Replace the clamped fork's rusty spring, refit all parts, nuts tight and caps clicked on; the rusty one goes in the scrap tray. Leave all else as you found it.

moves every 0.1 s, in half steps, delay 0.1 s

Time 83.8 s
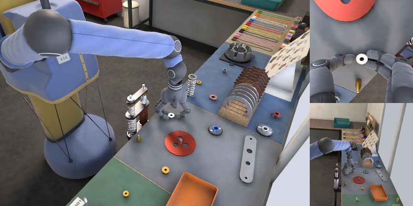C544 R527697433501600499400501508028t500473659i515524660m485523660e432573390

hold
Rt500496499
hold
Rt500503500
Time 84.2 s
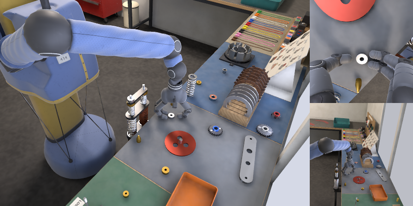C544 R527697433501600499400501508043t500464659i515529660m485529660e432573390

Rt500504500
Rt500504500
hold
Rt500502500
R498490501
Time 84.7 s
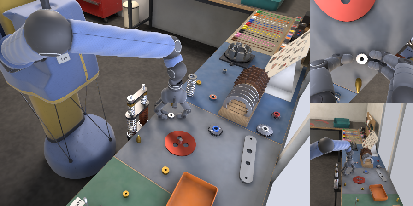C544 R527697433501600499400501508039t500468659i515529660m485529660e432573390

R498474501
R498452504
R498432504500504500500
R494420502500512500500
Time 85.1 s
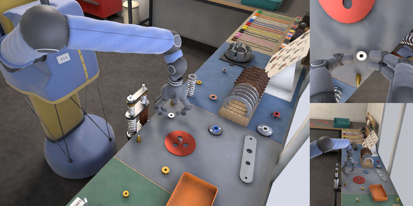C544 R527690433501600500400501508038t500469659i515529660m485529660e431570391

R487416500500522500500e474464509
R480418497500540500500
R469422496498562501500e468474494
R461438494498576501500e463464500
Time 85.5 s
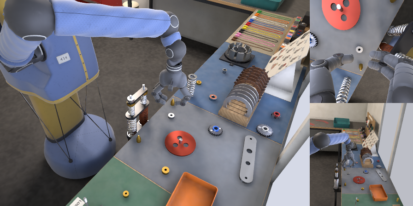C544 R524672432501600500405501532038t500469659i515529660m485529660e424562392

R458454494498582501500e462472496
R458466494501584502500e470496480
R457470492501588502500e471508472
R457470492501586502500e467492482
